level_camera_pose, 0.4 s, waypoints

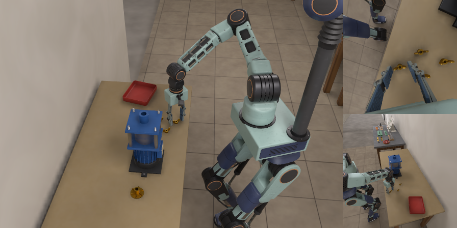R 22 1184 1296, 1 100 0, -86 1 -50, 53. Base. Camera 1212, 0 66 75, 100 0 0
R506796574501600500414501450053 B500500500

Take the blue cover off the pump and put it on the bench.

R504765571501600500401501484056
